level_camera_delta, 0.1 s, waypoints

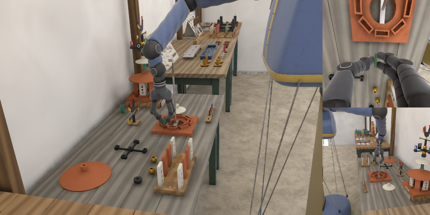R -28 673 1483, 5 100 -1, 96 -5 -29, 1, tips 0 -14 176, 15 10 178, -15 10 178. Base. Camera 784, -2 38 93, 100 6 0

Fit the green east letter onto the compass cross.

R423500468499497501499t500509496i500493497m500493497 B500501500
